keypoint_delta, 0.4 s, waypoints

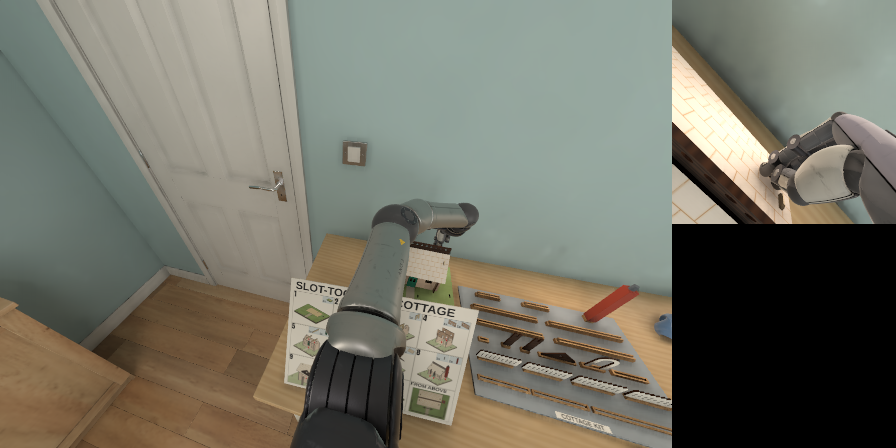R 357 571 550, -6 98 -19, 28 20 94, 0, tips 13 43 100, 20 39 104, 4 38 103, -8 35 49. Base. Head -75 40. Camera 713, 0 64 76, 100 0 0

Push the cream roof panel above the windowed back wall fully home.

R501512498498499499498499499t500495502i500500501m501501501r500499502 B500500500 E501500
